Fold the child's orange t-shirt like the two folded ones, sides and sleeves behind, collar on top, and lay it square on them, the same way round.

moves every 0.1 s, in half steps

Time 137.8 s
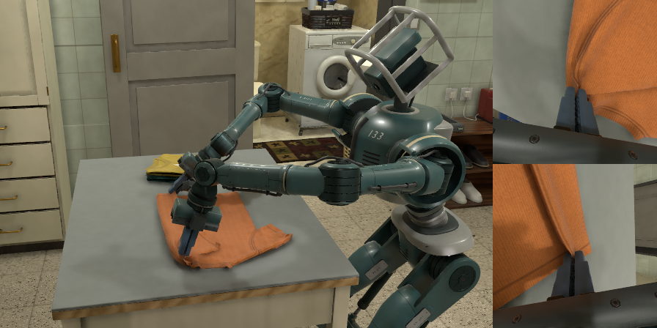C522 R444676635428567483435426485003e523618704 L463674539468595493592532520003e549614512

L502504496498500506500
L504504494500500506500
L502504496500500506500
L502502498
hold
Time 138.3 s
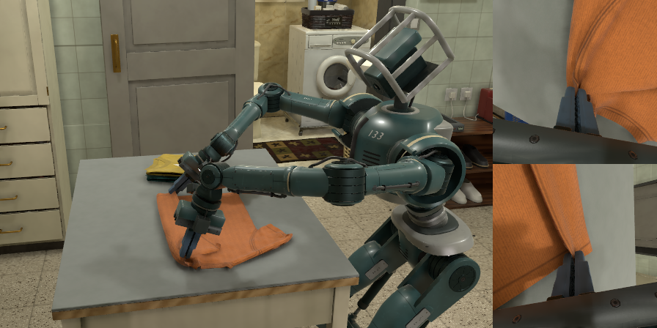C522 R444676635428567483435426485003e523618704 L464675539464593492591537520003e551614510

L500500500
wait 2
R502498500 L496502498500500502500
R504498502 L492502496
R506498502500502500500 L488502495498500504500
R506500502 L488502495498500504500
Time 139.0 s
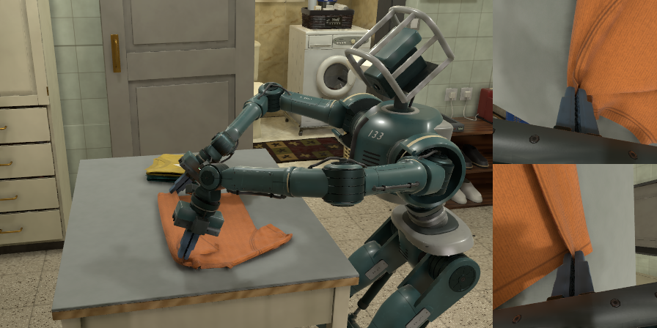C522 R445676635428567484435426485003e524617704 L462675538462592492590538519003e551614510

R506500502 L488504495498500504500
R506500502500502500500 L490504495
R504500502 L494502498500500502500
hold
hold
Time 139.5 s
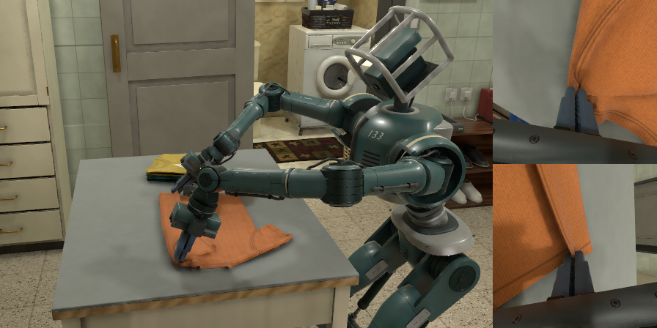C522 R446675635427567484434426486003e524617705 L461676537461591491589540519003e550615511

hold
R500500500500500500515 L500498500500500500517
R500498500
L500498500
R500498500
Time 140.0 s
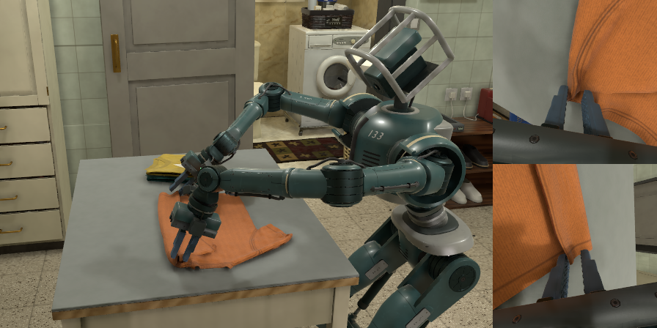C522 R446675635427567484434426486018e524617705 L461675537461591492589540519020e550615511

hold
hold
L500498500
R502500500
hold
R504500502 L502500500
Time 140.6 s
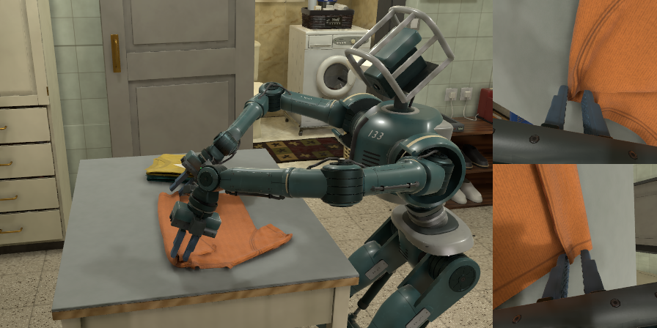C522 R446675635428567484434426486018e524617705 L461675537461591492589540519020e550615511

hold
R508498502 L502494500
R512498501500500498500 L504484502500500498503
R518496503502500496500e506486506 L508472504
R524494505502500494503 L510464505500500496500
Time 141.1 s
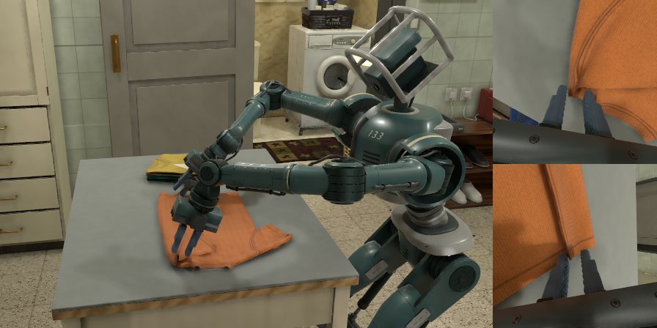C522 R449675636429568485433427485018e525616706 L462671538461592492590539519023e551613511

R528492506500500494500 L514462505
R530490506500500494500 L516464507500500496500
R530490506503500490500 L520472507502500494500
R528488506503500484503 L525480510502500492503
R528486506505500480500 L533486514503500490500
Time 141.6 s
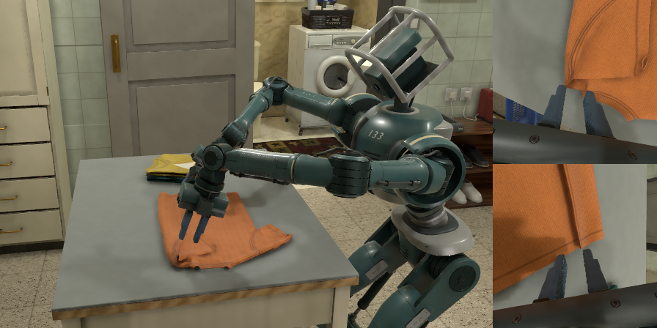C522 R457672638436575486426434484024e527613709 L467664540466594493592534520026e553609510

R530482506505500480500 L541484521501500490500
R532480504505500478500 L551484525501500490500
R532480506505500478503 L556486527503500490500
R530478506505500478500 L560488530503500490500
R530476506503500480500 L564488532503500490503e519482487
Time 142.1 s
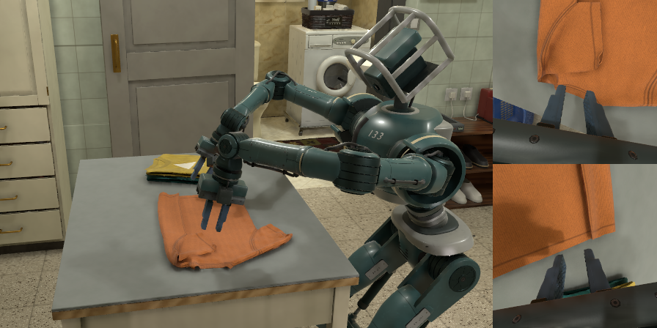C522 R465666639451587490415450482027e528608709 L481660547474597494594526520027e556606506

R530478504503500480500 L566490534503500490500e519480489
R532480506505500478503e504476494 L566490534503500490500
R530482504505500478500e502480494 L566492534503500490500
R530482506505500480500 L564494532503500490503
R530488506505500480500 L560496530501500490500
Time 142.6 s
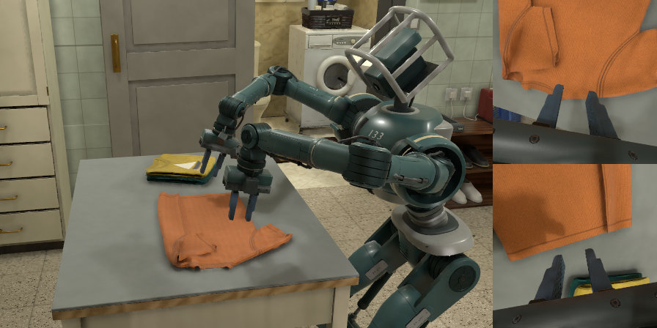C522 R473662640468594493408467480030e529604708 L498658555482598496596518521032e561601504

R530492504505500478500 L556498527501500490500
R528498504503500480500 L551500525503500490500
R526500506503500486503 L547502523503500490500
R524504505503500488500 L545506521502500492500
R524504503503500490500 L543508521502500494500
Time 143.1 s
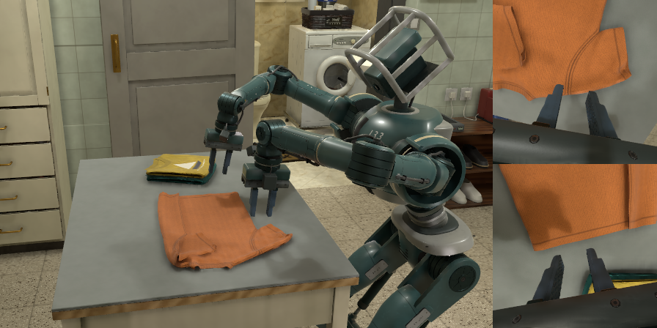C522 R480661642482598496404481479033e529603708 L511658562490599498597511521032e562601503

R524506503503500490500 L541510519500500494500
R524506503503500488500 L541514521500500494500
R524510505503500488500 L541516521502500492500
R524512503503500488500 L539520518502500492500e500500500
R524514503503500490500 L537522516500500494500e500498502
